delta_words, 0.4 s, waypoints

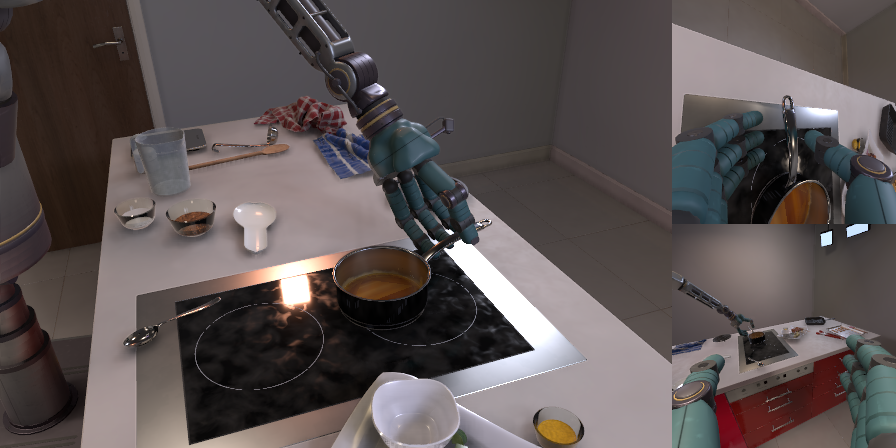R -851 253 599, 99 13 -7, -8 7 -99, 202, tips 0 -119 232, 37 116 235, 0 116 235, -37 116 235. L 190 555 922, 51 77 -39, 25 -56 -79, 69, tips 0 50 232, 37 -47 235, 0 -47 235, -37 -47 235. Camera 633, -3 49 87, 100 6 0

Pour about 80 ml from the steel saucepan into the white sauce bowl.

R away 1 tipaway 0 L left 2 up 11 near 11 tipnear 14 cw 5 tipright 2 open 1t500500500i500500500m500500500r500500500
